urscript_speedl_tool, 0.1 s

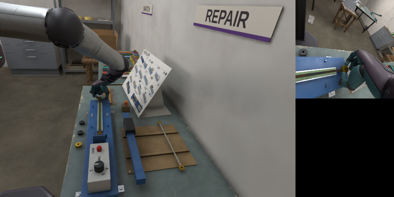R -213 444 820, 0 100 0, -93 0 37, 11, tips 17 27 106, 18 63 108, 7 43 73, -10 40 65, -21 39 59. Base. Camera 511, 4 45 89, 100 -8 0

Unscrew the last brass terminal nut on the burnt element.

speedl(in_tool([-0.003, -0.004, -0.001, 0.00, 0.01, -0.22]), a=5)
rq_move(255)
set_thumb([0.000, 0.000, 0.000])
set_index([0.000, 0.000, 0.000])
set_middle([0.000, 0.000, 0.000])
set_ring([0.000, -0.003, -0.013])
set_little([0.000, 0.000, 0.000])
set_base([0.000, 0.000, 0.00])
